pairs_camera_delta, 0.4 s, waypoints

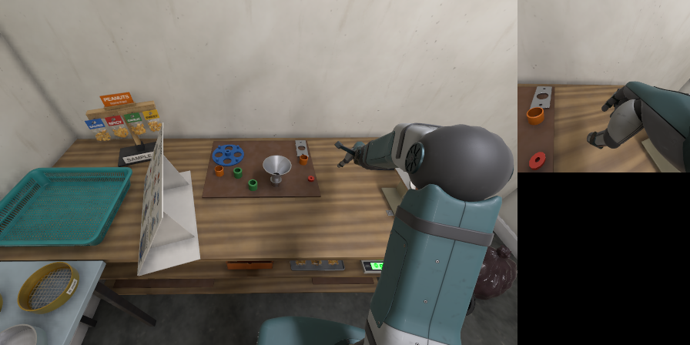R 329 -50 866, -25 36 90, 66 -62 43, 33, tips 15 14 124, 15 80 126, 6 43 74. Base. Camera 729, 0 -69 -72

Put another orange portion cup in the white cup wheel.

position x=-107 y=-20 z=+123 rotation rx=+5.2 ry=-8.9 rz=+13.2 thumb thumb_x=+0 thumb_y=+0 thumb_z=+0 index index_x=+0 index_y=+0 index_z=+0 middle middle_x=+0 middle_y=+0 middle_z=-1 | base forward=+0 left=+0 turn_left=+0.0
